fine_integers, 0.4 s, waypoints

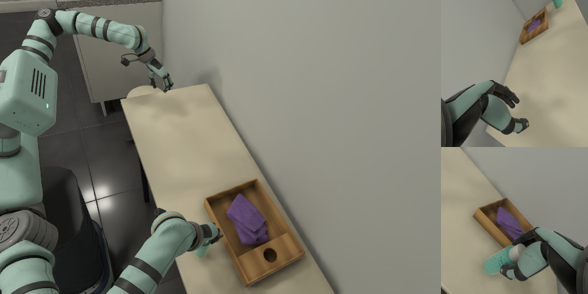R 525 -346 919, -1 0 -100, 100 5 -1, 31, tips 13 18 104, 18 63 105, 3 61 105. L 588 268 922, 1 -1 -100, -75 66 -1, 32, tips 12 -17 104, 18 -61 105, 3 -62 105. Base. Camera 352 -586 1690, 35 52 -78, 91 -40 14
52497,-34613,91934,-21572,-22760,127,3144,1289,1786,10442,1760,6297,10524,345,6083,10539,58821,26831,92244,-12850,28636,-116,3187,1246,-1712,10440,1801,-6146,10487,346,-6171,10527,0,0,0

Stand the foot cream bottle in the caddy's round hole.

55730,-36250,96669,-22303,-22102,46,1642,1396,3796,9896,1760,5197,10324,339,5184,10292,58826,26865,92227,-12852,28639,-130,3182,1253,-1688,10423,1805,-6149,10485,311,-6186,10520,-2,-1,-2
